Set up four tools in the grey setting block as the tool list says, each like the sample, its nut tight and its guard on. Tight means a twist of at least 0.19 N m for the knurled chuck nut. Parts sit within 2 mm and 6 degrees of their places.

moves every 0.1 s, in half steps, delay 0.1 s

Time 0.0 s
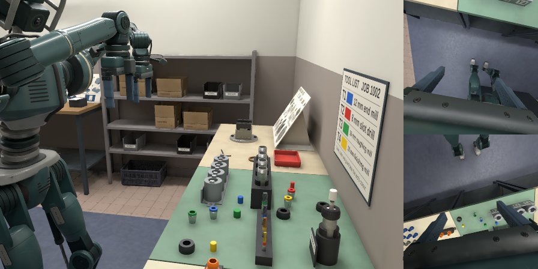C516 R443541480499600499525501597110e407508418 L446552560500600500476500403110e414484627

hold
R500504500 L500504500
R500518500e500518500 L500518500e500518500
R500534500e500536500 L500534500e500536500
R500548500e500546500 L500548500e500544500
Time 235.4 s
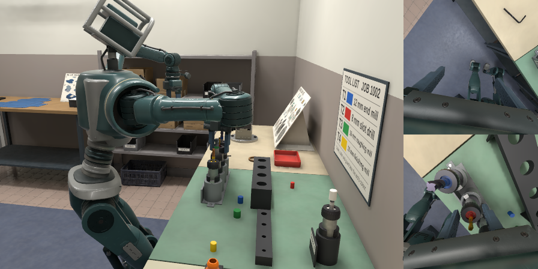C516 R519596535500600499590500457050e524541460 L470572627500600500542500409110e403504659

R500500500500392500500
R500500500500392500500
R500500500500390500500e500498500
R500500500500390500500
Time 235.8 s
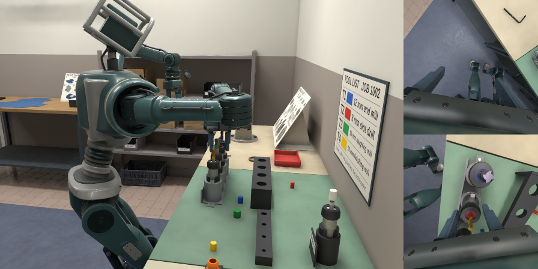C516 R519596535500600499593500536050e524541461 L470572627500600500542500409110e403504659

R500500500500390500500
R500500500500390500500
R500500500500392500500
R500500500500392500500e500502500
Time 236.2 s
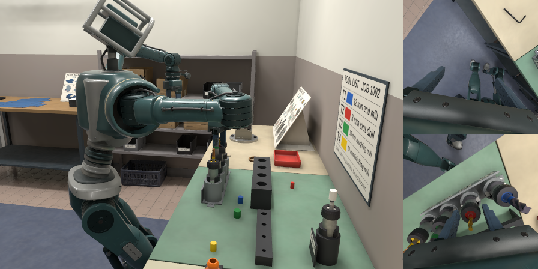C516 R519596535500600499536501593050e524542461 L470572627500600500542500409110e403504659

R500500500500390500500
R500500500500390500500
R500500500500392500500e500502500
R500500500500392500500
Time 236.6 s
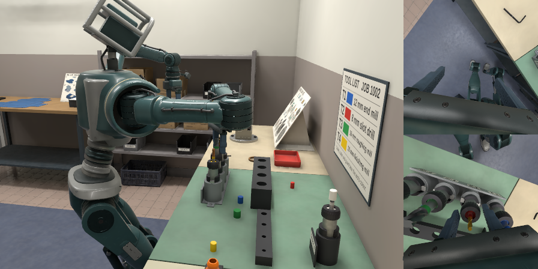C516 R519596535500600499457501590050e524543461 L470572627500600500542500409110e403504659

R500500500500390500500
R500500500500394500500e500500500
R500500500500428500500
R500500500500470500500
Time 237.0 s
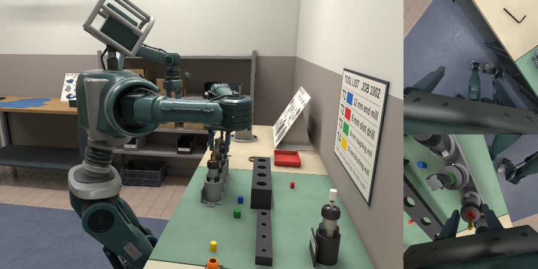C516 R519596535500600499406500534050e524543460 L470572627500600500542500409110e403503659

hold
R500500500500500500460
R500500500500502500460
R500500500500502500460
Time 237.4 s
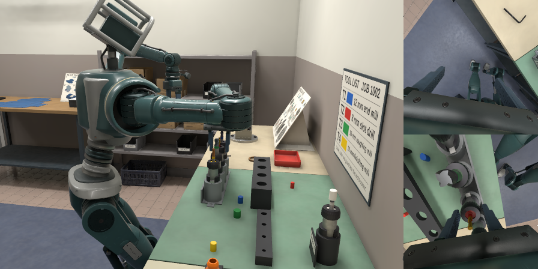C516 R519596535500600499404500528044e524543460 L470572627500600500542500409110e403503659

R500500500500500500490
R500500500500502500490
R500500500500536500490
R500500500500580500500
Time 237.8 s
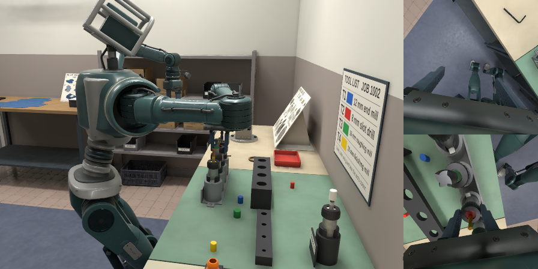C516 R519596535500600499405500532041e524543460 L470572627500600500542500409110e403503659

R500500500500604500500e499494503
R500500500500610500500
R500500500500610500500
R500500500500610500500
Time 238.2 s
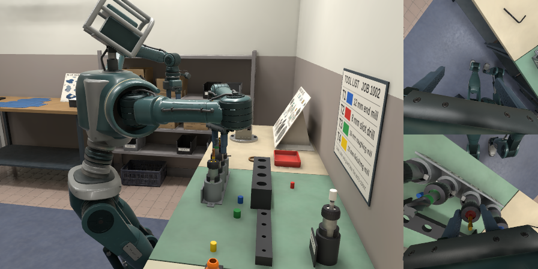C516 R519596535500600499454501589041e524542460 L470572627500600500542499409110e403504659

R500500500500610500500e500496500
R498500501500608500500
R498500501500608500500
R499500503500610500500e501494497
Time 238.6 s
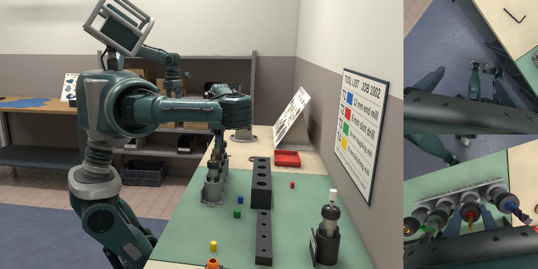C516 R519596535500600499533501594041e524542460 L470572627500600500542500409110e403504659

R499500503501610502500
R499500503501610502500
R499500503500610500500
R499500503500610500500e500492500
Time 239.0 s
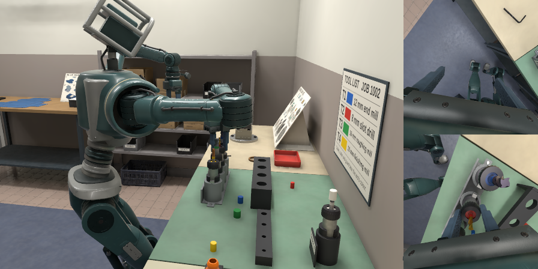C516 R519596535500600499592500540041e524541460 L470572627500600500542500409110e403504659

R501500502502610499500
R501500502502610499500
R501500502500608500500
R501500502500608500500
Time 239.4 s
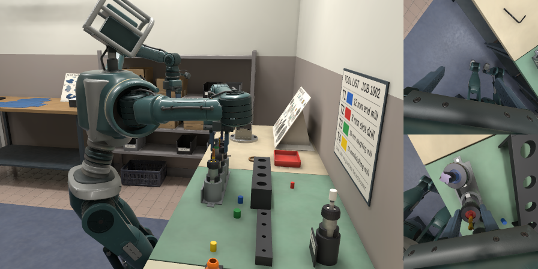C516 R519596535500600499592499460041e524540460 L470572627500600500542500409110e403504659

R501500502500610500500e500494500
R501500502502610499500
R501500502502610499500
R501500502500610500500e500494500
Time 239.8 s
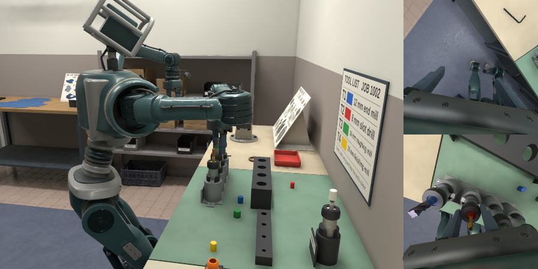C516 R518596535500600499533499406041e524540461 L470572627500600500542500409110e403504659

R501500502500610500500
R501500502500610500500
R501500502500610500500
R501500502502606499500e498490497
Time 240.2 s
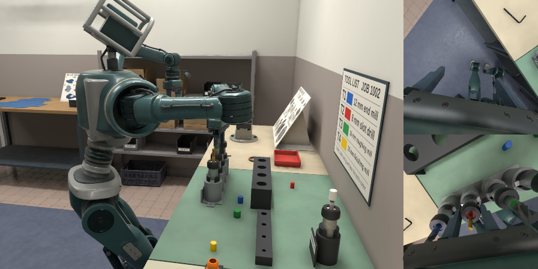C516 R518597535500600499453499412041e524539461 L470572627500600500542500409110e403504659

R501500502502572499500
R501500502500530500500
hold
hold
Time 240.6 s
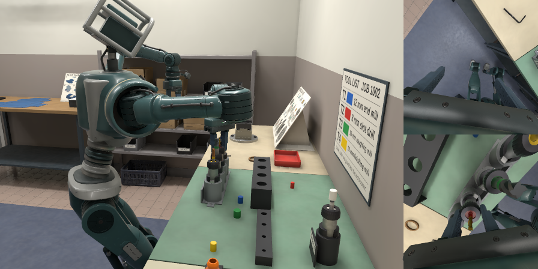C516 R519597535500600499420499439041e524538461 L470572627500600500542500409110e403504659

R500500500502498499514
R500500500502500499510
R500500500500500500500
hold
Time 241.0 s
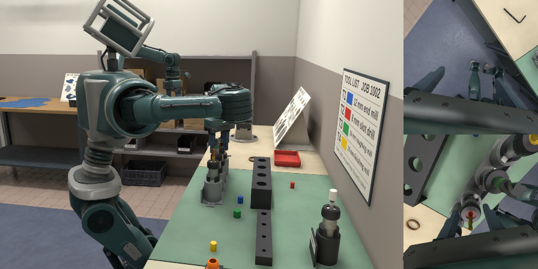C516 R519596535500600500420500439051e524538460 L470572627500600500542500409110e403504659

R500500500500496500500
R500500500500464500500
R500500500500424500500
R502500499500402500500
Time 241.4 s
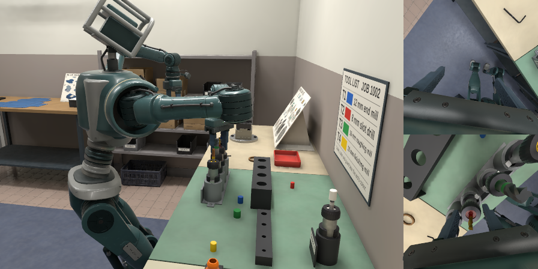C516 R519596535500600499433500425051e524538461 L470572627500600500542500409110e403504659

R502502499500396500500
R500502500500394500500e500500500
R500500500500396500500
R500498500500396500500
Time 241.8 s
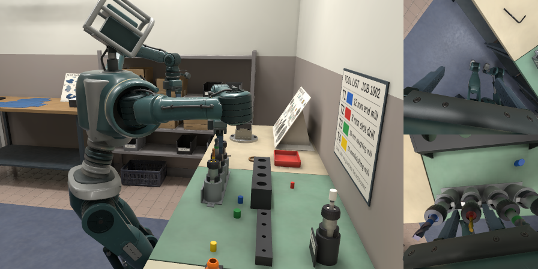C516 R519597535500600500505500400051e524539460 L470572627500600500542500409110e403504659

R500500500500396500500
R500500500500396500500
R500500500500396500500e500496500
R500500500502396499500
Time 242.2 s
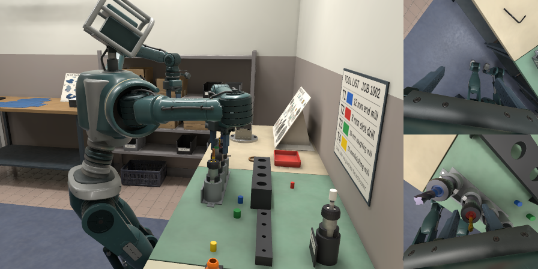C516 R519597535500600499574500433051e524541461 L470572627500600500542500409110e403504659

R500500500502396499500
R500502500500396500500
R500500500500396500500
R500500500500394500500
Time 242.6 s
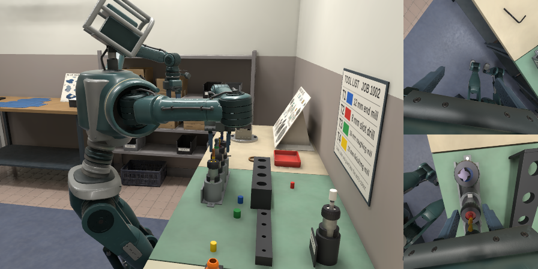C516 R519597535500600499600500505051e524541460 L470572627500600500542500409110e403504659

R500500500499394498500e501498497
R500500500500396500500
R500500500500396500500
R500500500500396500500
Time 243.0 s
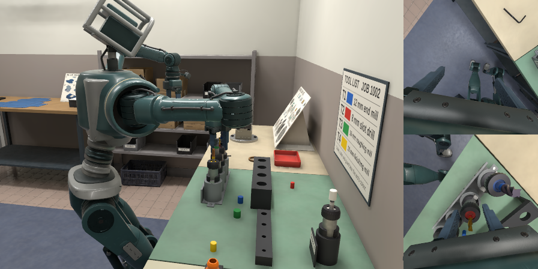C516 R519597535500600499567501574051e524541461 L470572627500600500542500409110e403504659

R500500500500396500500e500498500
R500500500500396500500
R500500500500396500500
R500500500500396500500
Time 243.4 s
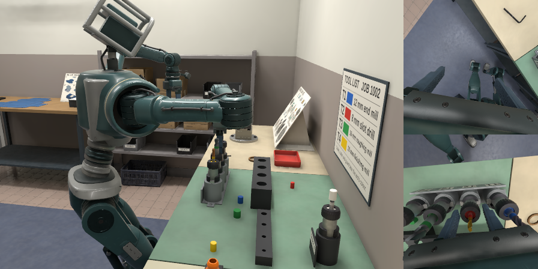C516 R519597535500600499495501600051e524542461 L470572627500600500542500409110e403504659

R500500500500396500500
R500500500500396500500e500500500
R500500500500396500500
R500500500500396500500
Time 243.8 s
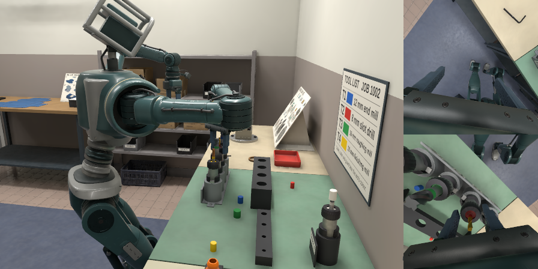C516 R519597535500600499426500567051e524543461 L470572627500600500542500409110e403504659

R500500500500398500500
R500500500500430500500e500498500
R500500500500472500500
hold
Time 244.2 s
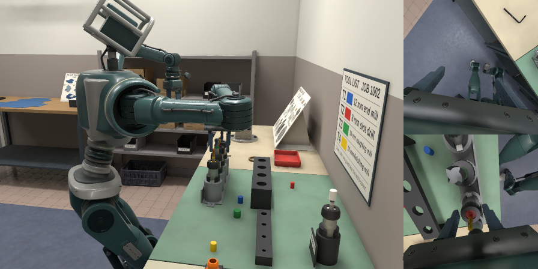C516 R519597535500600499401500514051e524543461 L470572627500600500542500409110e403504659

R500500500500500500460
R500500500500500500460
R500500500500500500460
R500500500500502500490
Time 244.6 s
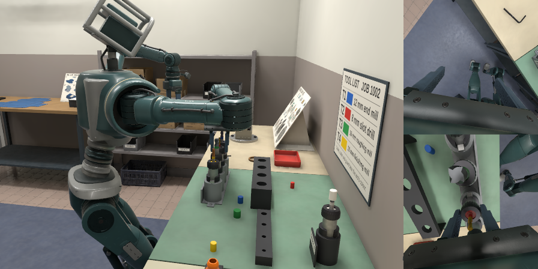C516 R519597535500600499401500513041e524543461 L470572627500600500542500409110e403504659

R500500500500504500490
R500500500500534500490
R500500500500576500500
R500500500500598500500
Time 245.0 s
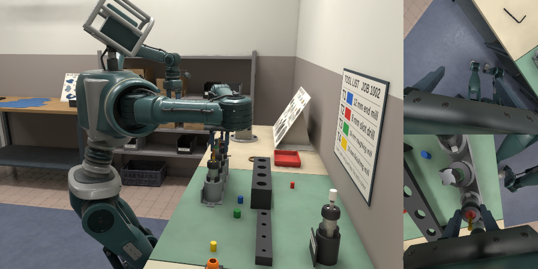C516 R519597535500600499405500531041e524543460 L470572627500600500542500409110e403504659

R500500500500602500500e499492503
R500500500500604500500
R500500500500604500500
R500500500500604500500
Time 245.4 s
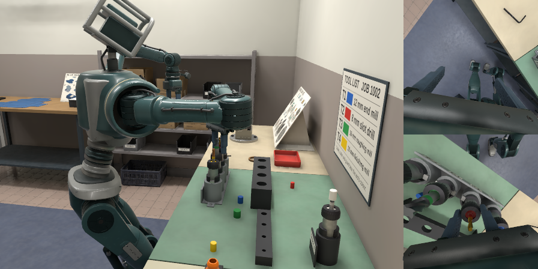C516 R519597535500600500454500589041e524542460 L470572627500600500542500409110e403504659

R498500501500604500500
R498500501500604500500e500492500
R498500501500602500500
R498500501500602500500
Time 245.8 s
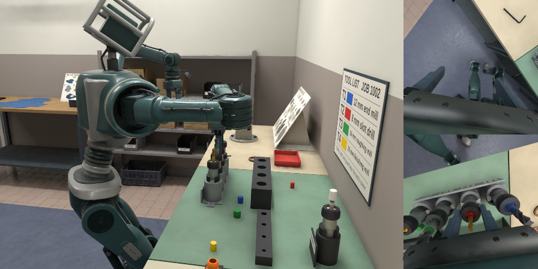C516 R519597535500600499529501596041e524542460 L470572627500600500542500409110e403504659

R499500503501604502500
R499500503501604502500
R499500503500604500500e500490500
R499500503500604500500
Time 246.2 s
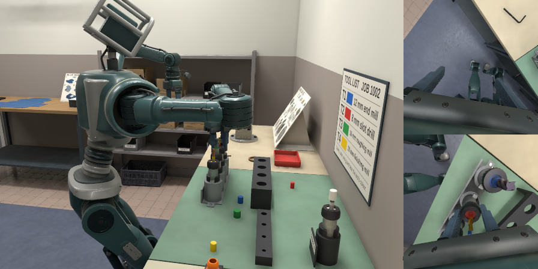C516 R519597535500600499588500548041e524542460 L470572627500600500542500409110e403504659

R499500503500602500500
R499500503502602499500
R501500502502604499500
R501500502503604501500
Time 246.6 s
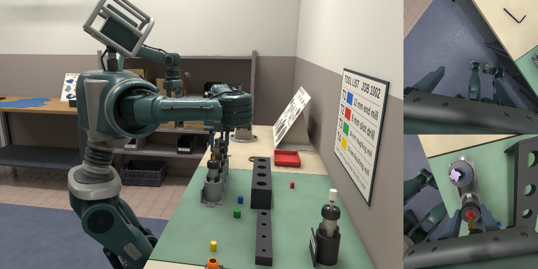C516 R519597535500600499596499473041e524541461 L470572627500600500542500409110e403504659

R501500502500602500500e500494500
R501500502500570500500
hold
R501500502
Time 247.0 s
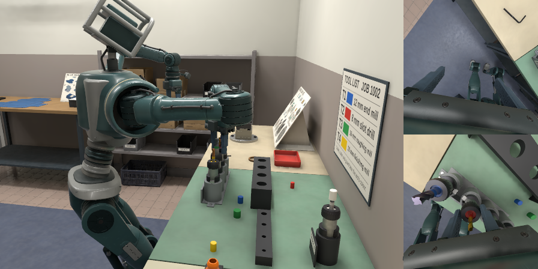C516 R518597535500600499564499423041e524540461 L470572627500600500542500409110e403504659

hold
R501500502500504500500
R501500502500536500500
R501500502500576500500
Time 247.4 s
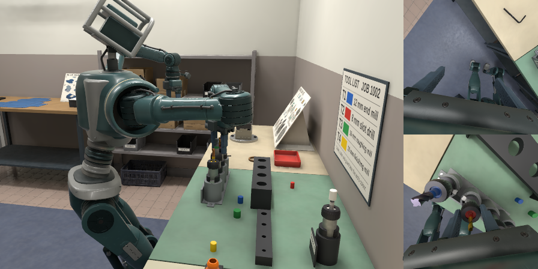C516 R518597535500600499560499420041e524540461 L470572627500600500542500409110e403504659

R501500502502592499500
R501500502502584499500
R501500502501554502500e499492498
R501500502501522502500
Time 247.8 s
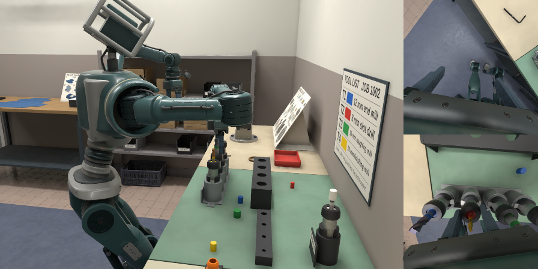C516 R519597535500600499505499400040e524540460 L470572627500600500542500409110e403504659

R501500502500506500500
hold
R501500502500502500514
R501500502500502500511
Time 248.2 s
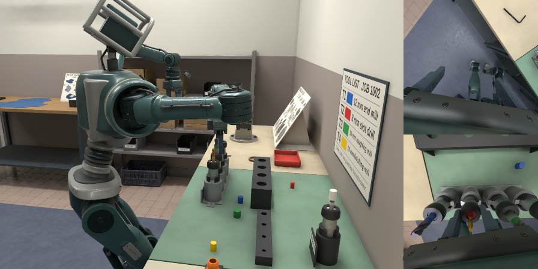C516 R519597535500600499500499400040e524539461 L470572627500600500542500409110e403504659

hold
hold
hold
hold
R499478498
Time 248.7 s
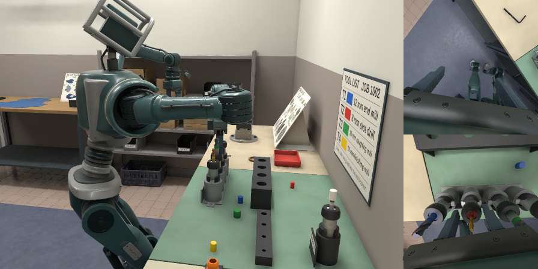C516 R519597535500600499500499400051e524539461 L470572627500600500542500409110e403504659

R499452498
R500434500
R502428499500500500484
R503428493
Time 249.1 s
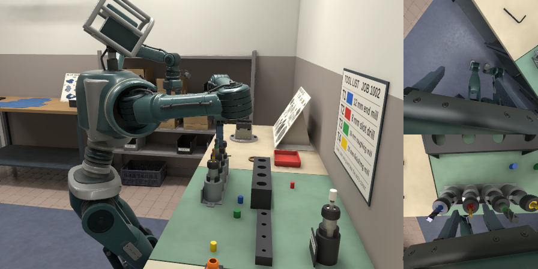C516 R519586535500600499499499400050e523536460 L470572627500600500542500409110e403504659

R506436483500498500500
R512458465500496500500
R517484450500494500500
R524514435500492500500
